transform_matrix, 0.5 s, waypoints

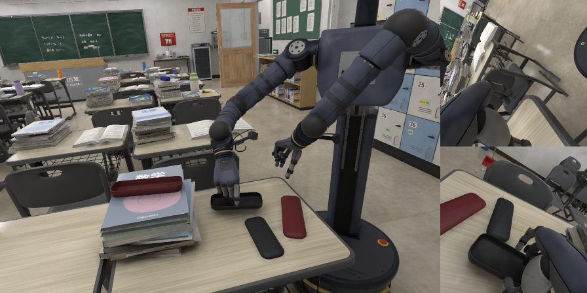R 602 -246 798, -7 11 -99, 85 53 0, 33, tips 16 15 111, 15 81 114, 7 45 65, -10 42 58, -22 41 53. L 398 -168 826, 20 -26 -94, 79 61 0, 72, tips 15 -3 125, 24 -90 126, 6 -91 125, -10 -40 66, -22 -39 60. Camera 1214 104 1267, -78 -51 -38, -52 85 -7
right matrix: -0.522 0.850 -0.066 0.602 0.843 0.527 0.107 -0.246 0.126 0.000 -0.992 0.798; gripper: 0.033; thumb: 0.016 0.015 0.111; index: 0.015 0.081 0.114; middle: 0.007 0.045 0.065; ring: -0.010 0.042 0.058; little: -0.022 0.041 0.053
left matrix: -0.577 0.791 0.202 0.398 0.746 0.612 -0.264 -0.168 -0.333 -0.002 -0.943 0.826; gripper: 0.072; thumb: 0.015 -0.003 0.125; index: 0.024 -0.090 0.126; middle: 0.006 -0.091 0.125; ring: -0.010 -0.040 0.066; little: -0.022 -0.039 0.060

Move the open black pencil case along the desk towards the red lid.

right matrix: -0.530 0.845 -0.069 0.592 0.839 0.534 0.107 -0.245 0.127 -0.001 -0.992 0.801; gripper: 0.018; thumb: 0.016 0.031 0.108; index: 0.018 0.061 0.107; middle: 0.007 0.045 0.064; ring: -0.010 0.043 0.056; little: -0.021 0.042 0.052
left matrix: -0.577 0.791 0.202 0.399 0.746 0.612 -0.264 -0.169 -0.332 -0.002 -0.943 0.825; gripper: 0.073; middle: 0.007 -0.091 0.125; little: -0.021 -0.039 0.060
